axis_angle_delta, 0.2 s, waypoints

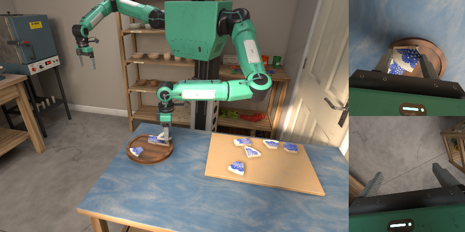R 421 -573 240, 0 0 -100, 0 100 0, 110. L 555 140 66, 0 0 -100, 84 54 1, 60. Base. Camera 1214 635 611, -72 -50 -48, -56 83 -1

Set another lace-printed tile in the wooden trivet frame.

right rotation: -0.09 -0.99 0.12 0.1
left position: 2.3 -5.5 -0.8; rotation: -0.03 -0.05 -1.00 7.0; gripper: 5.5
base: 0.0 0.0 0.0
